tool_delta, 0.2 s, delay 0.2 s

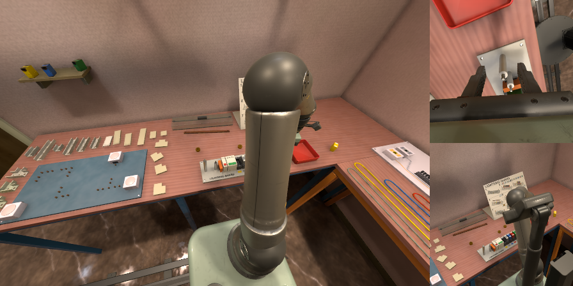R 321 528 439, 0 100 0, -5 0 -100, 52. Base. Head -12 49. Camera 632, 0 75 66, 100 0 0

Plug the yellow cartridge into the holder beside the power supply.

R599474500500500521500 B500500500 E500500
